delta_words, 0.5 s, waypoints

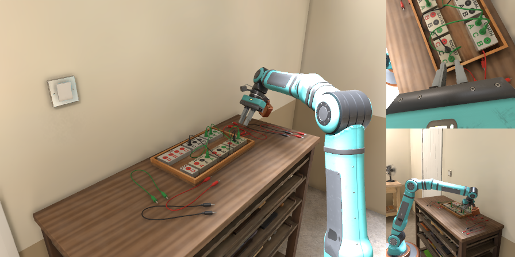R 228 523 1234, -44 83 -34, -60 0 80, 20. Base. Camera 632, -1 41 91, 100 1 0

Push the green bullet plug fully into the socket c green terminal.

R left 4 down 11 near 3 tipaway 0 B500500500
